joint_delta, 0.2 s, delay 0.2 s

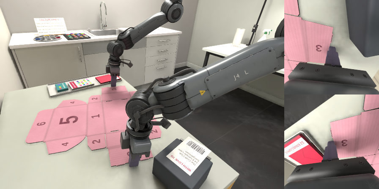R joints -8 15 -6 74 -23 -56 27, 350 -297 14, 10 0 -99, -5 100 -1, 0. L joints -12 13 -15 80 -13 -58 33, 322 237 14, 10 1 -99, -5 100 1, 0. Torso joints 733. Base. Camera 379 541 441, -21 -83 -51, -98 22 4

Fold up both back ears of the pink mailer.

R485495517542477474511501 L488503504540478475519500 B500500500
